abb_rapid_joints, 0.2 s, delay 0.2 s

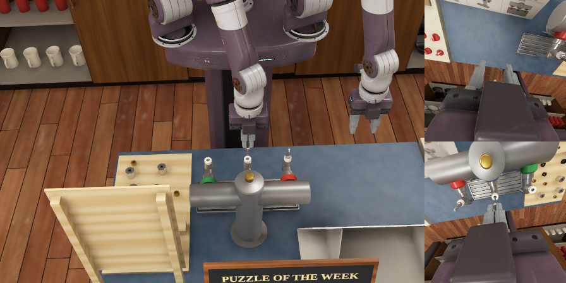R joints -32 29 18 103 -1 30 32, 385 10 314, 0 -1 -100, 0 -100 1, 7. L joints 23 15 29 112 -1 24 -23, 353 316 317, -1 0 -100, -1 -100 0, 44. Torso joints 840. Base. Camera 1235 -33 1326, -64 -4 -76, 0 100 -5
T_ROB_R: MoveAbsJ [-31.6,28.7,18.4,102.9,-0.6,30.3,32.2], vmax, fine, tool0;
T_ROB_R: g_MoveTo 6.8;
T_ROB_L: MoveAbsJ [23.2,15.2,29.2,111.9,-0.6,23.9,-23.4], vmax, fine, tool0;
T_ROB_L: g_MoveTo 43.7;
Set_torso [840.0];
Set_base [0.0,0.0,0.0];

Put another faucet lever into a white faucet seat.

T_ROB_R: MoveAbsJ [-31.7,29.3,18.8,102.8,-0.7,29.5,32.3], vmax, fine, tool0;
T_ROB_R: g_MoveTo 0.0;
Set_base [0.0,0.1,0.0];
